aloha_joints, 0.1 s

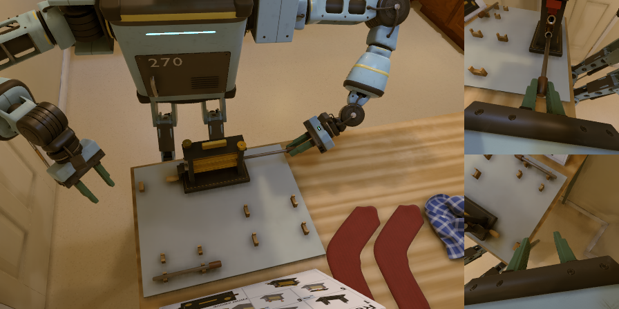R joints 99 66 -85 126 -100 64 9, 437 -225 179, 26 33 -91, 78 -63 0, 44. L joints 27 94 -57 116 -19 38 -131, 279 320 66, 15 -83 -53, -99 -11 -10, 17. Torso joints 464. Base. Camera 867 11 872, -59 11 -80, 13 99 4
[0.463, 1.642, -0.991, 2.032, -0.332, 0.657, -2.280, 0.15, 1.723, 1.157, -1.482, 2.201, -1.740, 1.119, 0.165, 0.40, 0.464, 0.000, 0.000, 0.000]

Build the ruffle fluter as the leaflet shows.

[0.462, 1.631, -0.984, 2.043, -0.351, 0.643, -2.258, 0.00, 1.723, 1.157, -1.482, 2.202, -1.741, 1.118, 0.165, 0.40, 0.464, 0.000, 0.000, 0.000]
